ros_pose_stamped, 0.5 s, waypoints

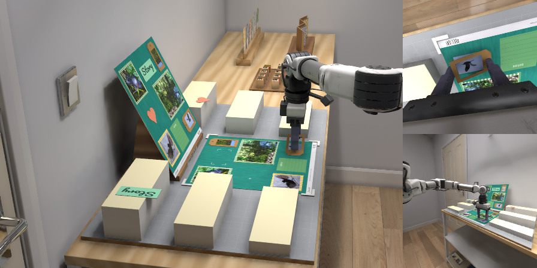R 691 -184 39, 0 -1 -100, 17 98 -1, 65. Base. Camera 870 1349 746, 5 -91 -41, -100 -4 -3
pose: {position: {x: 0.6909, y: -0.1841, z: 0.0393}, orientation: {x: -0.087, y: -0.996, z: 0.003, w: 0.002}}
gripper: {position: 0.0648}
base: {forward: 0.0000, left: 0.0000, turn_left: 0.000}

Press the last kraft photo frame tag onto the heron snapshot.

pose: {position: {x: 0.6908, y: -0.1882, z: 0.0285}, orientation: {x: -0.087, y: -0.996, z: 0.026, w: 0.006}}
gripper: {position: 0.0688}
